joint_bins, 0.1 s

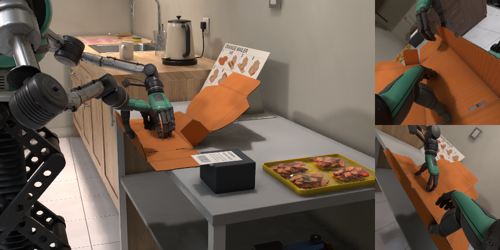R joints 10 54 -48 131 6 -47 42, 370 -84 840, 20 12 -97, 84 48 24, 54, tips 16 15 124, 21 84 125, 4 84 125, -12 85 122, -27 87 109. L joints 49 35 -63 77 92 -59 -68, 477 82 783, 2 -5 -100, 1 100 -5, 96, tips 15 16 120, 21 -104 125, 4 -108 125, -12 -107 122, -28 -104 102. Torso joints 299. Base. Camera 35 -1487 1249, 32 91 -26, 94 -33 0

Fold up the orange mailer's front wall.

129 130 128 128 131 129 127 152 128 127 128 128 128 128 128 128 128 128 128 128 128 128 128 128 128 128 128 128 128 128 255 128 128 128 128 128 128 128 129 128 128 128 128 128 128 128 128 128 128 128
